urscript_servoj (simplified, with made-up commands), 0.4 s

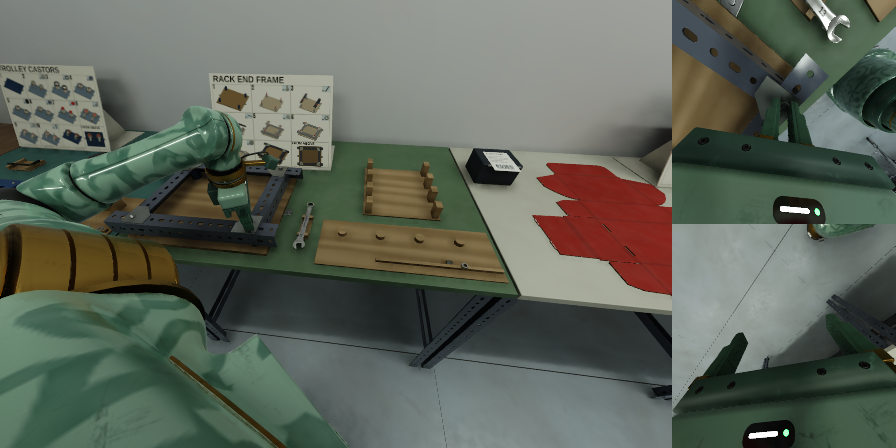R joints 41 122 -22 122 148 -99 47, 341 -457 208, 0 -1 -100, 0 100 -1, 110. L joints 142 112 -121 133 130 -129 -138, 311 452 75, 0 0 -100, -48 -88 0, 12. Torso joints 218. Base. Head 42 46. Camera 179 54 447, 51 47 -72, 67 -74 0
right: servoj([0.7095, 2.1282, -0.3870, 2.1295, 2.5875, -1.7252, 0.8140])
right: rq_move(0)
left: servoj([2.4839, 1.9484, -2.1108, 2.3201, 2.2744, -2.2567, -2.4061])
left: rq_move(226)
set_torso([0.218])
set_base([0.000, 0.000, 0.0000])
set_head([0.7394, 0.7999])

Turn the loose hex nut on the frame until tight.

left: servoj([2.4296, 1.9382, -2.0693, 2.3208, 2.2591, -2.2163, -2.0129])
left: rq_move(201)
set_base([0.000, 0.000, -0.0001])
set_head([0.7367, 0.7995])
